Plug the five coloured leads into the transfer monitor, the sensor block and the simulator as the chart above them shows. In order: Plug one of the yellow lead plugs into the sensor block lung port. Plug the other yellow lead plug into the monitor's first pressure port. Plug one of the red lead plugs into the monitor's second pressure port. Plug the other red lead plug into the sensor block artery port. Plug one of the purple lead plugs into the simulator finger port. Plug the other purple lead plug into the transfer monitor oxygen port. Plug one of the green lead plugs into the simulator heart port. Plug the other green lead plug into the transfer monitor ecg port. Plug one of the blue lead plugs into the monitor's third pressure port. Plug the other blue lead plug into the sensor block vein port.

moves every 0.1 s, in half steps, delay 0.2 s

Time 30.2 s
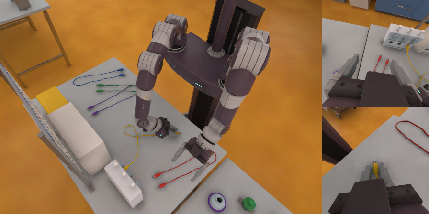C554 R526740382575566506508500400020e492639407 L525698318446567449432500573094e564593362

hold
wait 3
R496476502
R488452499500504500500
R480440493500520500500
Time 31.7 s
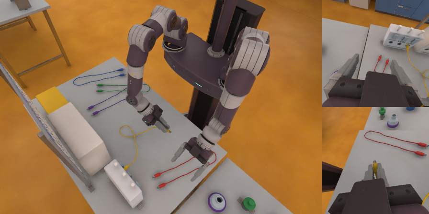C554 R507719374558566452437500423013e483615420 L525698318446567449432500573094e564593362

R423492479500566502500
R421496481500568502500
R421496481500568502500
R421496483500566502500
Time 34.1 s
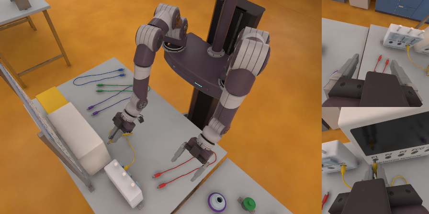C554 R447717359445566449432500573013e492617416 L525698318446567449432500573094e564593362

R494536498496500504500
R492536494
R490526493498500502500
R490514493
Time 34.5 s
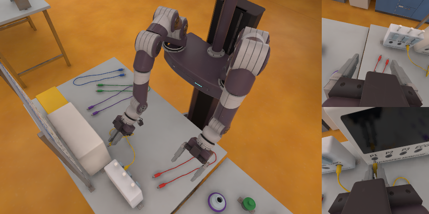C554 R446725358444565448432500574013e490624414 L525698318446567449432500573094e564593362

R490504493
R490498493
R492498494
R492498494
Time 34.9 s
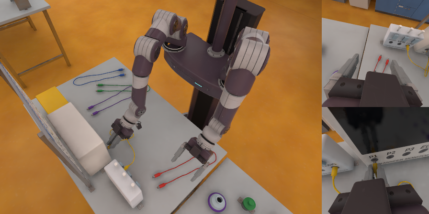C554 R444727356443564448432500574013e489627413 L525698318446567449432500573094e564593362

R491498491
R489498491
R489498491
R487498489
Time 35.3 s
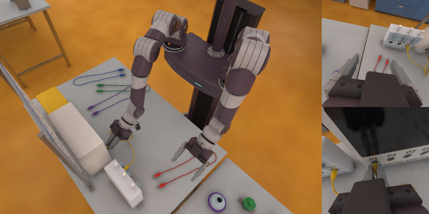C554 R442727355444565448432500574014e489628413 L525698319446567449432500573094e564593362

R485498487
R485498487
hold
hold
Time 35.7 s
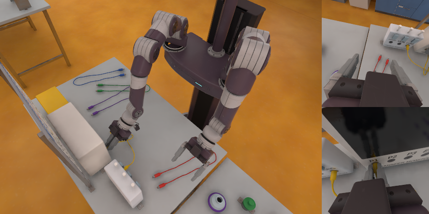C554 R441727354444565449432500574014e488629413 L525698319446567449432500573094e563593362

hold
R496496498
R502496504
R504496504
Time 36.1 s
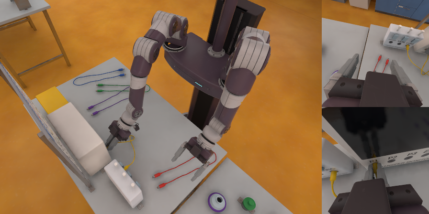C554 R441727354444565448432500574014e488629413 L525698318446567449432500573094e563593362

hold
hold
R502496504
hold
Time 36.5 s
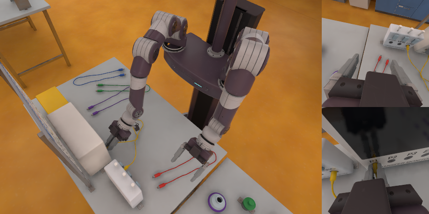C554 R441727354444564448432500574013e488628413 L525698318446567449432500573094e564593362

hold
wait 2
R502496504500500500514 L491516509500500500460
R504494506 L479540517500502500460
R513480517 L464562526500512500460
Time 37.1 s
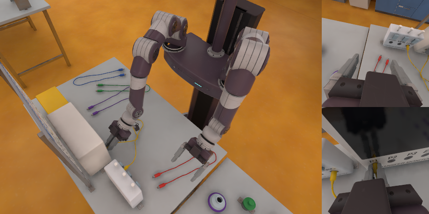C554 R441727354444564448432500574018e488628413 L524699319446567449432500573083e563594362

R522466529 L454576531500522500474
R521452549 L450582535500532500500
R513446573 L452580537500538498500
R496446596 L460562532500530498500
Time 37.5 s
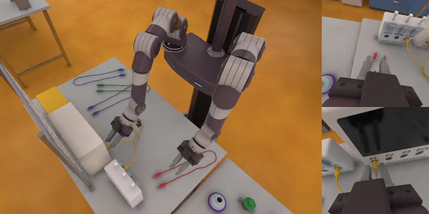C554 R445720360444564448432500573027e490620416 L515715324439567458443500582028e555608355

R477452609500500498500 L472542526500520500500
R465460614 L481526519500510500500
R461464616502500498500 L489514509500504500500
R459466616 L496504504
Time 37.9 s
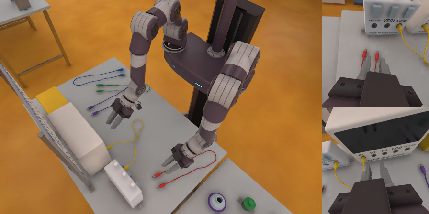C554 R442710382445565448432501573027e485607429 L508726329434568468457500590028e550619352

R459468614502502498500 L500500502
R461468612
R461468610 L500498502
R466472598502500500500 L500498502
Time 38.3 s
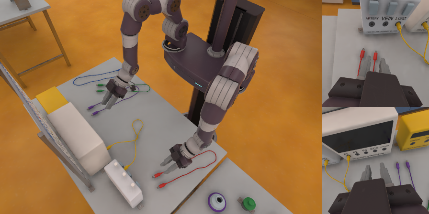C554 R432702408445566448432501573027e478598446 L507727329434568469457500590028e550620352

R471478582
R478484559
R488488539
R495492520
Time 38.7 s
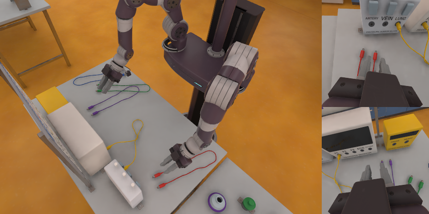C554 R427698424446566449432500573027e474593459 L507727329434568469457500590028e550620352

hold
hold
hold
hold
R502498502500500498500
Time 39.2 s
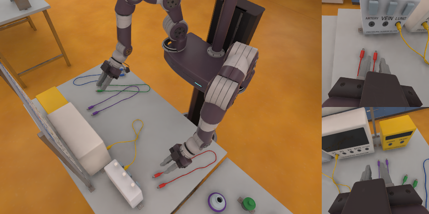C554 R426698425445566449432500573027e474593461 L507727329434568469457500590028e550620352

L502496502
R502498502500500500500
hold
hold
L492512498
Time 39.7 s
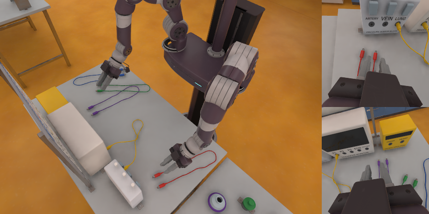C554 R426698425446567449432500573027e474593461 L507727329434568469457500590028e550619353

L480528493
R500500500 L474540492
L475542490
L482534493
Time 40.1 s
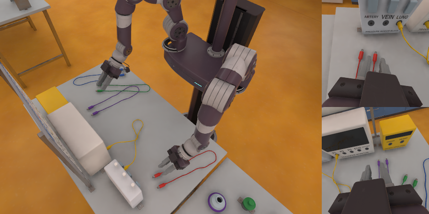C554 R426698425446567449432500573027e474593461 L503732328434568469457500590028e547625352

L490522497
L496512500
L498508500
hold
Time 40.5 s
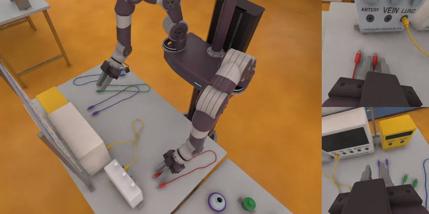C554 R426698425446567449432500573027e474593461 L500738327434568469457500590028e544631352

L500500500
hold
hold
L500500498500500500472
hold
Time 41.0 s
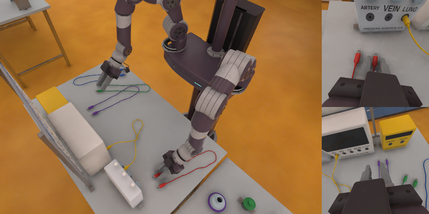C554 R426698425446567449432500573027e474593461 L500739327434568469457500590028e544632352

L500500500
L500500500500498500500
hold
hold
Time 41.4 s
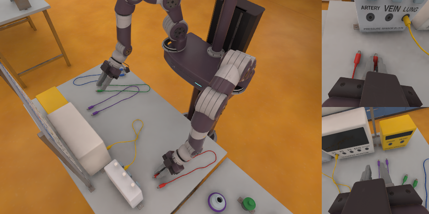C554 R426698425446567449432500573027e474593461 L500739326434568468457500590014e544632352

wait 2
L496476504
L489450509
L477426519500496500500
L462418530500492500500
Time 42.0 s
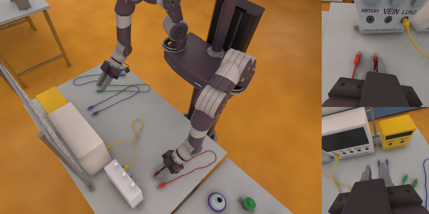C554 R426698425446567449432500573027e474593461 L498732328434568468456500590014e543627353

L439424548500490500500
L422440563500488500500
L411464573500488500500
L405480578500488500500
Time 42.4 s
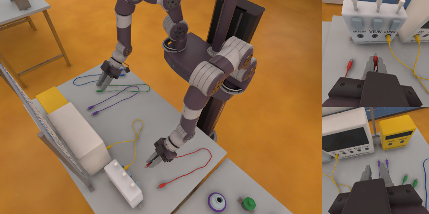C554 R426698425446567449432500573027e474593461 L484718339437568462448500586014e535613367

L405490580500488500500
L409492582500488502500
L409492580500486502500
L409492576500486500500
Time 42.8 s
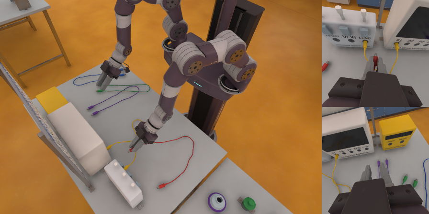C554 R426698425446567449432500573027e474593461 L466716354441568457442500581014e523613386

L410494568500488500500
L412494557500490500500
L428496534500492502500
L447498511500494502500
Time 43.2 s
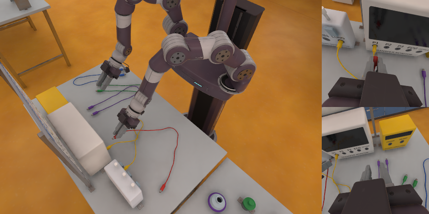C554 R426698425446567449432500573027e474593461 L444715370446569452434500575014e514617401

L468500494
L485500489
L497498490
L500498494
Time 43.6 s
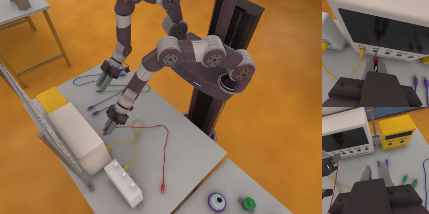C554 R426698425446567449432500573027e474593461 L438716370446568451432500574014e511622402

hold
hold
hold
hold
hold
